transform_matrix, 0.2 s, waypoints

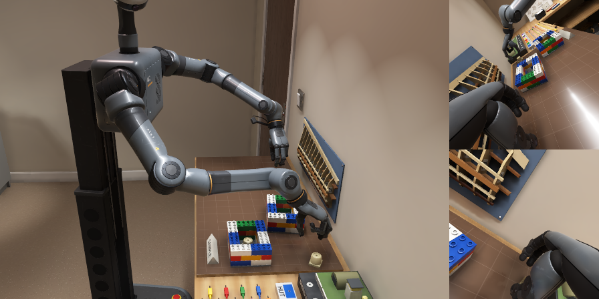R 683 -243 91, -1 0 -100, 100 3 -1, 42, tips 17 17 124, 26 76 125, 6 76 125, -13 40 67. L 584 199 139, 1 -1 -100, -34 94 -1, 42, tips 16 -18 124, 26 -76 124, 6 -76 125, -13 -40 67. Base. Camera 478 -1283 825, -7 91 -40, 100 8 2
right matrix: -0.033 0.999 -0.014 0.683 0.999 0.033 -0.002 -0.243 -0.001 -0.014 -1.000 0.091; gripper: 0.042; thumb: 0.017 0.017 0.124; index: 0.026 0.076 0.125; middle: 0.006 0.076 0.125; ring: -0.013 0.040 0.067
left matrix: -0.939 -0.344 0.011 0.584 -0.344 0.939 -0.008 0.199 -0.008 -0.012 -1.000 0.139; gripper: 0.042; thumb: 0.016 -0.018 0.124; index: 0.026 -0.076 0.124; middle: 0.006 -0.076 0.125; ring: -0.013 -0.040 0.067
base: 0.000 0.000 0.000

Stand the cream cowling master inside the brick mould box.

right matrix: 0.019 1.000 -0.014 0.694 1.000 -0.019 -0.001 -0.285 -0.001 -0.014 -1.000 0.081; gripper: 0.043; index: 0.027 0.076 0.125
left matrix: -0.939 -0.344 0.011 0.584 -0.345 0.939 -0.009 0.200 -0.007 -0.012 -1.000 0.138; thumb: 0.017 -0.018 0.124; index: 0.026 -0.075 0.124
